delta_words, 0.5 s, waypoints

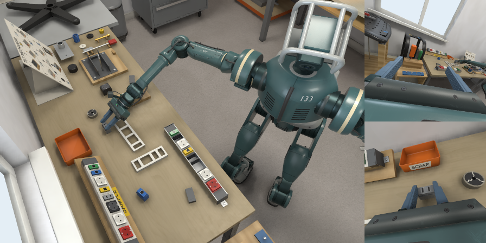R -379 1086 848, -69 54 -49, -58 0 82, 38. L 631 857 349, -98 7 -20, -21 -15 97, 110. Base. Camera 1893, -2 78 62, 100 2 0

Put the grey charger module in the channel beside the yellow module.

R right 5 up 9 near 3 ccw 1 close 7 L right 0 B500500500
